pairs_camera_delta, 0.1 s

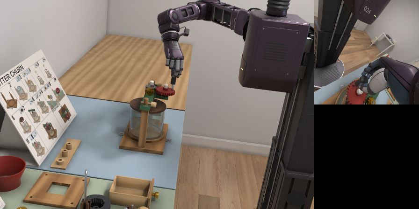R 65 -114 1465, -10 91 41, 32 42 -85, 17, tips 12 23 104, 20 52 106, 5 53 105, -9 36 47, -18 35 43. Base. Camera 710, 10 -92 -38

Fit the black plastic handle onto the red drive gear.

position x=+0 y=+5 z=+3 rotation rx=+0.0 ry=+0.0 rz=+0.1 grip=-14 thumb thumb_x=+2 thumb_y=+15 thumb_z=-5 index index_x=-2 index_y=-10 index_z=-3 middle middle_x=+0 middle_y=-7 middle_z=-3 ring ring_x=+0 ring_y=+0 ring_z=+0 little little_x=+0 little_y=+0 little_z=+0 | base forward=+0 left=+0 turn_left=+0.0
